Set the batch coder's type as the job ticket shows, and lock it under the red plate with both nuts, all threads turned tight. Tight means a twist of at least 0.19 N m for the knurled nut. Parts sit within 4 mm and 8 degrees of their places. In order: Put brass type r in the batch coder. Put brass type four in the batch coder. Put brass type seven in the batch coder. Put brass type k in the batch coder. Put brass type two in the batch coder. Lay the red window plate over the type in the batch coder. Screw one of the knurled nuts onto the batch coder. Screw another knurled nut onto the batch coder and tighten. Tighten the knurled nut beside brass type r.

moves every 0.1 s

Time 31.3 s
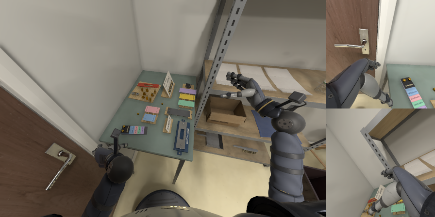C548 R566572346414517548543473586096t515488623i521606624m504606625r487607622l472604602e595625241 L442628305499576565600496507096t515512623i521394624m504394625r487393622l472396602e431633218

hold
R500497500 L500497500
R500490500e500491500 L500490500e500491500
R500482500e500482500 L500482500e500482500
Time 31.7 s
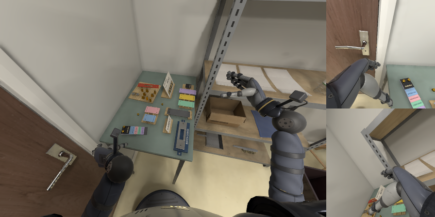C548 R566571346414517548543473586096t515488623i521606624m504606625r487607622l472604602e595626242 L442627305499576565600496507096t515512623i521394624m504394625r487393622l472396602e431634218

R500477499e501478501 L500477500e500479501
R500476499e502479502 L500476499e501480502
R500478500e500479501 L500479500e501480501
R500485501e498481497 L500485501e498479496
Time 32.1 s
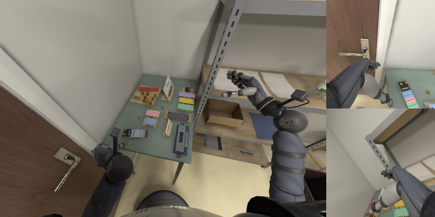C548 R566571346414517549543473586096t515488623i521606624m504606625r487607622l472604602e596626242 L442627305499576565600496507096t515512623i521394624m504394625r487393622l472396602e432634219

R499494500e497489496 Le498486496
hold
R500500500
L500499500
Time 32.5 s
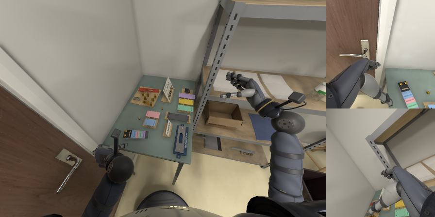C548 R566572346414517548543473586096t515488623i521606624m504606625r487607622l472604602e595625241 L442628305499576565600496507096t515512623i521394624m504394625r487393622l472396602e431632218

hold
L501501499
L504512498499501500500
L508525495498502501500
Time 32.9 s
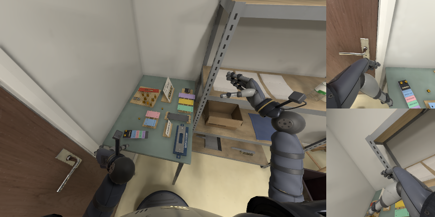C548 R566572346414517548543473586096t515488623i521606624m504606625r487607622l472604602e595625241 L444632304499576565600496506096t515512623i521394624m504394625r487393622l472396602e431632216

L514539491496504501500
L518548487496505499500
L519549483496506497500e504491468
L518544482496506495500e506491470
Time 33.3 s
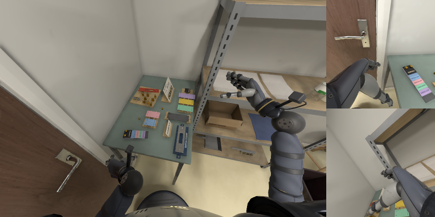C548 R566572346414517548543473586096t515488623i521606624m504606625r487607622l472604602e595625241 L452652298506580560600494498096t515512623i521394624m504394625r487393622l472396602e431629205

L516534483496505494500
L513525487497504493500
L511516491498503493500
L509509493498502493500
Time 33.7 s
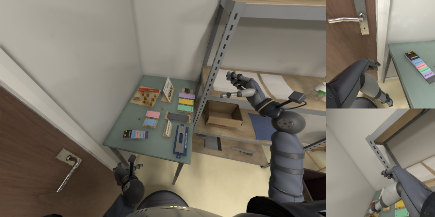C548 R566572346414517548543473586096t515488623i521606624m504606625r487607622l472604602e595625241 L458662293517581556598484493096t515512623i521394624m504394625r487393622l472396602e430627198

L508503496499502494500
L507500497500502495500
L506498496499503496500
L506498495499503497500
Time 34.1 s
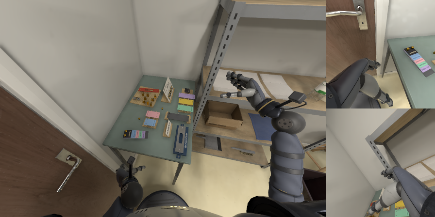C548 R566572346414517548543473586096t515488623i521606624m504606625r487607622l472604602e595625242 L461662291524580554597478490096t515512623i521394624m504394625r487393622l472396602e429626196

L507499492499504498500
L508502487498505500500
L511507479496506502500
L514511472495507503500
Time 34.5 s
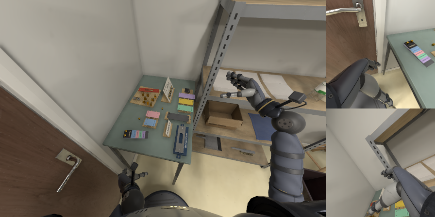C548 R566572346414517548543473586096t515488623i521606624m504606625r487607622l472604602e595625241 L466664284528583549596477483096t515512623i521394624m504394625r487393622l472396602e428624193

L516515465494509504500
L518518459493510505500
L518518459494509504500
L516515462495508503500
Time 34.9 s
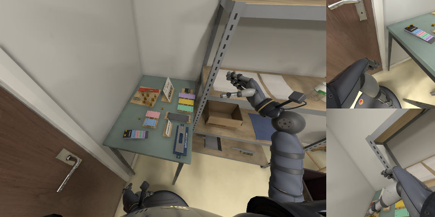C548 R566572346414517548543473586096t515488623i521606624m504606625r487607622l472604602e595625242 L473672266529588537594481472096t515512623i521394624m504394625r487393622l472396602e426619186

L513511469495507503500
L509508477496505502500
L505505488
L502501497500501500500
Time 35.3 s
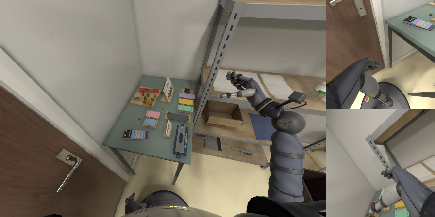C548 R566572346414517548543473586096t515488623i521606624m504606625r487607622l472604602e595625242 L477675257529591531593482467096t515512623i521394624m504394625r487393622l472396602e426616182

L500500500
hold
hold
hold
B499500503
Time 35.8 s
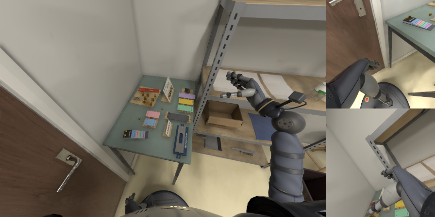C548 R566572346414517548543473586096t515488623i521606624m504606625r487607622l472604602e595625242 L477675257529591531593482466096t515512623i521394624m504394625r487393622l472396602e426616182

B498500511
B495500524
R499500500 B493500537
B490500548
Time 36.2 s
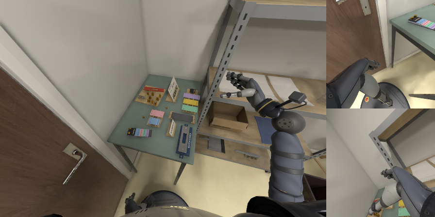C548 R566572346414517548543473586096t515488623i521606624m504606625r487607622l472604602e595625241 L477675257529591531593482466096t515512623i521394624m504394625r487393622l472396602e426616182

R498499499 B488499556
B487499564
B486499570
R500500501 B485499573
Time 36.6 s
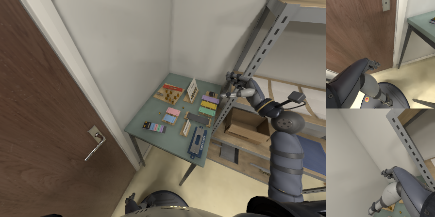C548 R566572346414517548543473586096t515488623i521606624m504606625r487607622l472604602e595625242 L477675257529591531593482466096t515512623i521394624m504394625r487393622l472396602e426616182

B484499575
B484499575
B485499573
R500500499 B486499569
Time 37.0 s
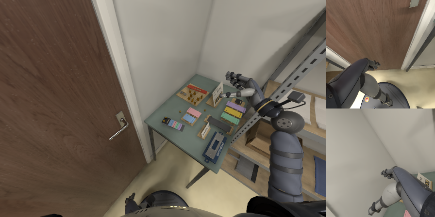C548 R566572346414517548543473586096t515488623i521606624m504606625r487607622l472604602e595625242 L477675257529591531592482466096t515512623i521394624m504394625r487393622l472396602e426616182

L500500500 B487499562
B489499553
R501500500 B491499543
B493500533
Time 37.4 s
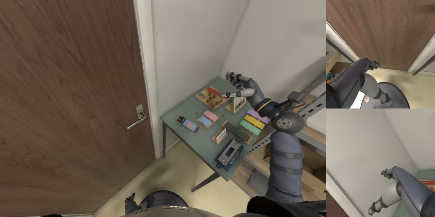C548 R566572346414517548543473586096t515488623i521606624m504606625r487607622l472604602e595625242 L477675257529591531592482466096t515512623i521394624m504394625r487393622l472396602e426616182

R501500500 B496500521
R501500500 B499500509
R501500500 B506500500
B518500494
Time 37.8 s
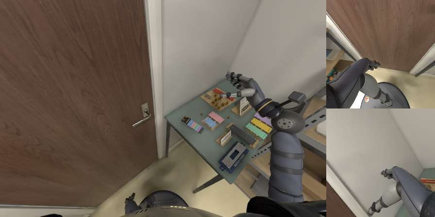C548 R566572346414517549543473586096t515488623i521606624m504606625r487607622l472604602e595625242 L477675258529590531593482466096t515512623i521394624m504394625r487393622l472396602e426616183

L500500502 B531499490
R500503506 B543499487
B552499486
B558499484
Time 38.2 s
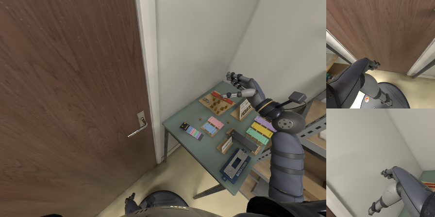C548 R566572346414517549543473586096t515488623i521606624m504606625r487607622l472604602e595625245 L477675258529590532593482466096t515512623i521394624m504394625r487393622l472396602e425616186

B561499482
B560499483
B555499484
B548499486
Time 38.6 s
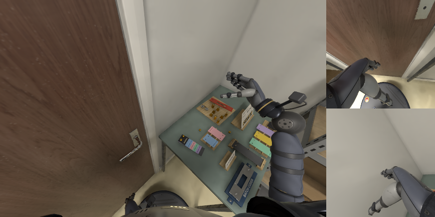C548 R566572346414517548543473586096t515488623i521606624m504606625r487607622l472604602e595625241 L477675257529591531592482466096t515512623i521394624m504394625r487393622l472396602e426616181

B539499489
B526500493
B512500497
hold
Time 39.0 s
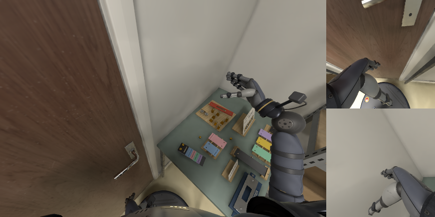C549 R566572345414517548543473586096t515488623i521606624m504606625r487607622l472604602e595625240 L477675257529591531592482466096t515512623i521394624m504394625r487393622l472396602e426616181

hold
hold
hold
hold
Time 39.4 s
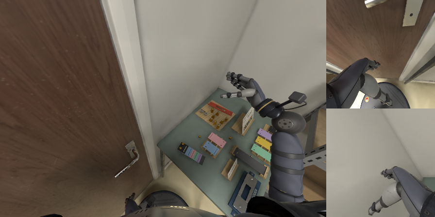C548 R566572346414517549543473586096t515488623i521606624m504606625r487607622l472604602e595625242 L477675258529590531593482466096t515512623i521394624m504394625r487393622l472396602e426616183

hold
hold
hold
Rm500497500
